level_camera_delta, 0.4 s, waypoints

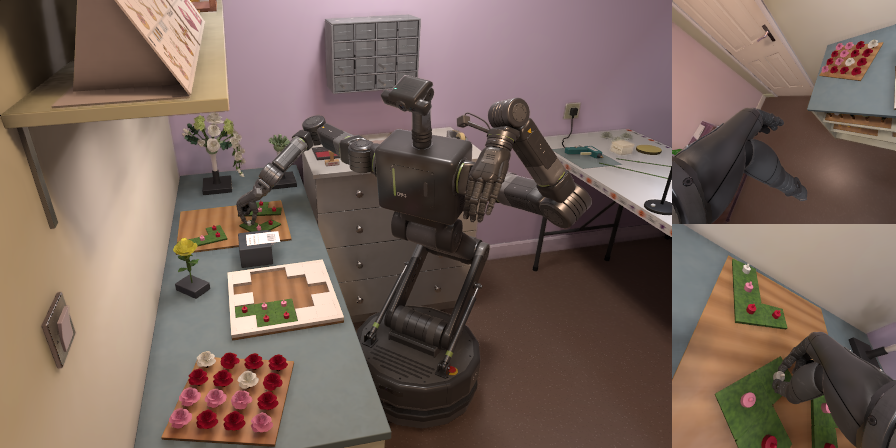R -364 940 1778, 0 100 0, -98 0 19, 4, tips 15 32 125, 16 59 126, 6 44 72, -10 40 65, -22 40 58. L 323 553 1100, 0 100 0, 55 0 83, 96, tips 15 12 123, 21 -106 124, 4 -106 125, -13 -107 122, -28 -104 102. Base. Camera 973, -1 48 88, 100 3 0

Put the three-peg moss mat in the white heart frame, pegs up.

R500468499500498500496t501512496i502488496m500500496r500500496l501500496 L500500500 B500500500
